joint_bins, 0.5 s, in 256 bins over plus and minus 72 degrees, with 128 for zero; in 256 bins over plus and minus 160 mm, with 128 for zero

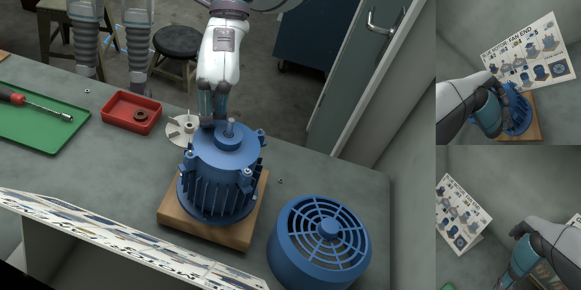R joints 84 37 -62 115 47 -97 64, 682 -71 364, 0 0 -100, 100 0 0, 119, tips 21 -14 152, 30 130 154, 6 130 155. L joints 27 51 -15 121 32 -77 37, 629 347 177, 7 1 -100, -100 -7 -7, 0, tips 21 -47 133, 28 -71 137, 9 -54 80. Torso joints 540. Base. Camera 1102 329 621, -68 6 -73, -4 99 12

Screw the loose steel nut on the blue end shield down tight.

128 128 128 128 128 128 128 255 128 128 128 128 128 128 128 128 128 145 139 116 104 202 143 29 0 129 125 126 129 130 125 128 128 127 128 128 128 128
